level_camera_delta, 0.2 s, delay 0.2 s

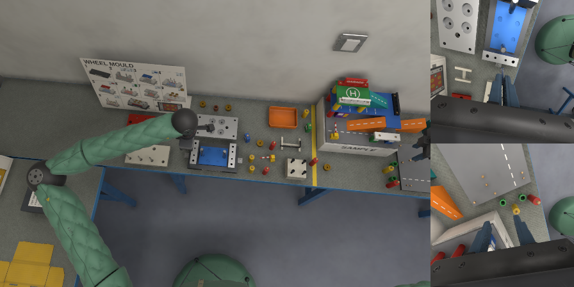R 792 1076 366, 0 100 0, -27 0 -96, 44. L -101 1069 399, -1 100 0, -10 -1 -100, 5. Base. Camera 1248, 0 94 35, 100 0 0

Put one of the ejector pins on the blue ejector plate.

R500500500 L591502517500500500495 B500500500
